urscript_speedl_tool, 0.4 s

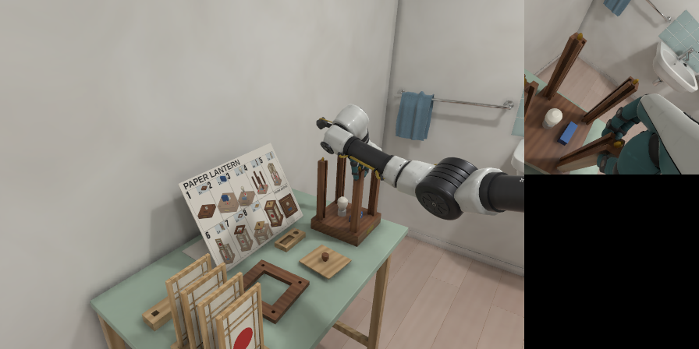R 278 468 974, 0 100 0, 66 0 75, 18, tips 15 29 124, 23 62 125, 6 62 126, -10 43 56, -22 41 51. Base. Camera 714, -2 43 90, 100 4 0

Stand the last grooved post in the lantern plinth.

speedl(in_tool([-0.002, 0.000, 0.000, 0.00, 0.00, 0.00]), a=5)
rq_move(246)
set_thumb([0.000, 0.000, 0.000])
set_index([0.000, 0.000, 0.000])
set_middle([0.000, 0.000, 0.000])
set_ring([0.000, 0.000, 0.000])
set_little([0.000, 0.000, 0.000])
set_base([0.000, 0.000, 0.000])
